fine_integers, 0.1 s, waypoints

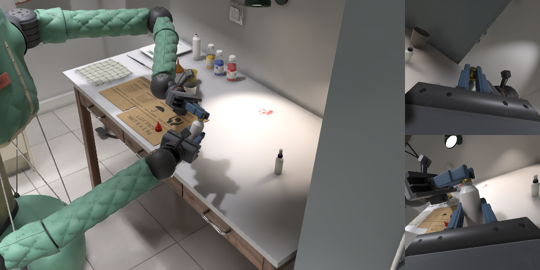R 827 -76 183, 26 96 -11, 93 -28 -22, 37. L 847 -58 242, 79 -61 -3, -53 -71 45, 14. Camera 1090 -1217 1014, -17 80 -58, 98 21 1
82728,-7568,18252,-15672,-9401,-11871,3658,84685,-5839,24230,18353,-1743,15031,1390

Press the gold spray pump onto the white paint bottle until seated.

82892,-7255,18742,-15746,-9467,-11812,3061,84957,-5661,24915,18443,-1828,15045,1069
